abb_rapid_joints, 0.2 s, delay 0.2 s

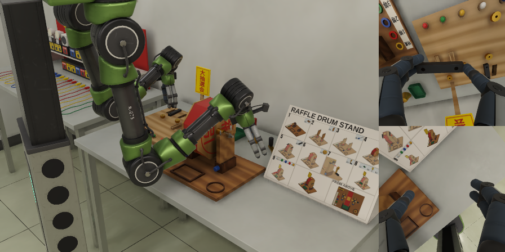R joints 6 0 126 34 -94 108, 516 -217 243, 34 -13 -93, -34 -94 1, 101, tips 0 -60 145, 12 58 147, -12 58 147. L joints 17 7 110 -36 -98 -123, 475 410 186, 0 -1 -100, 8 100 -1, 75, tips 0 46 146, 12 -39 147, -12 -52 146. Torso joints 716. Base. Camera -217 -1250 905, 39 82 -43, 90 -44 -3
T_ROB_R: MoveAbsJ [5.8,-0.4,126.2,33.6,-94.2,108.2], vmax, fine, tool0;
T_ROB_R: g_MoveTo 101.1;
T_ROB_R: Set_thumb [0.0,-59.7,145.5];
T_ROB_R: Set_index [11.5,58.4,146.6];
T_ROB_R: Set_middle [-11.5,58.5,146.5];
T_ROB_L: MoveAbsJ [17.3,6.7,110.1,-36.4,-97.6,-123.2], vmax, fine, tool0;
T_ROB_L: g_MoveTo 74.7;
T_ROB_L: Set_thumb [0.0,46.2,145.6];
T_ROB_L: Set_index [11.5,-39.4,146.7];
T_ROB_L: Set_middle [-11.5,-51.8,146.1];
Set_torso [715.9];
Set_base [0.0,0.0,0.0];

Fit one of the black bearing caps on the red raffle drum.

T_ROB_R: g_MoveTo 101.8;
T_ROB_R: Set_index [11.5,58.7,146.5];
T_ROB_R: Set_middle [-11.5,58.8,146.4];
T_ROB_L: MoveAbsJ [5.5,8.9,121.4,-33.7,-103.4,-135.3], vmax, fine, tool0;
T_ROB_L: g_MoveTo 59.7;
T_ROB_L: Set_thumb [0.0,40.5,145.5];
T_ROB_L: Set_index [11.5,-40.2,146.7];
T_ROB_L: Set_middle [-11.5,-40.3,146.2];
